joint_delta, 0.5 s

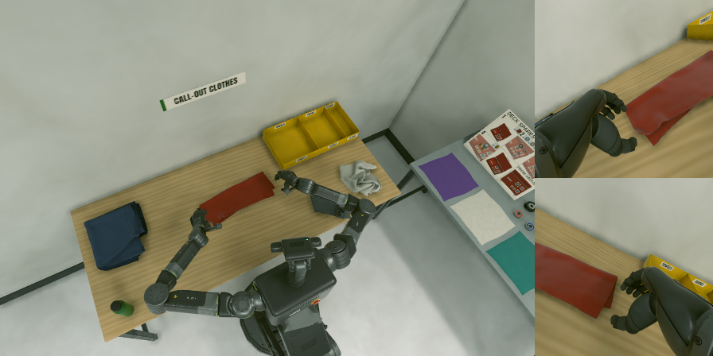R joints 50 59 -48 115 45 -58 55, 528 -232 109, 18 26 -95, 98 0 19, 50, tips 15 14 125, 21 80 125, 4 80 126, -13 80 122, -27 83 109. L joints 100 62 -110 118 42 -41 80, 514 202 108, 16 -27 -95, -98 7 -18, 55, tips 15 -14 124, 21 -82 125, 4 -87 125, -13 -80 122, -27 -83 110. Torso joints 258. Base. Camera -142 262 1736, 40 -24 -88, -46 -89 4

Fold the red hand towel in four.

R581483492450599435448503t500498500i500502500m500501500r500502500l500500500 L597480455431735527311498t500501500i500500500m500504500r500498500l500500500 B500500500
